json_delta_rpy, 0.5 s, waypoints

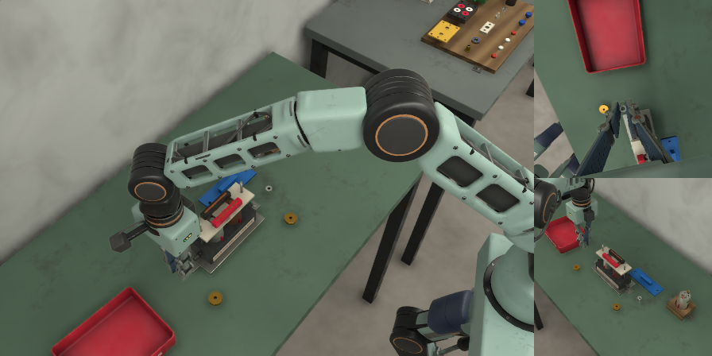R 634 122 956, -1 -1 -100, 93 -36 0, 13. Base. Camera 333 531 1841, 19 -59 -79, -95 -31 1

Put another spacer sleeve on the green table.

{"arm": {"position": {"x": -0.4, "y": 7.2, "z": -71.7}, "rotation": {"roll": 0.2, "pitch": -0.3, "yaw": 0.0}, "grip": 0.06}, "base": {"forward": -0.1, "left": -0.1, "turn_left": 0.0}}
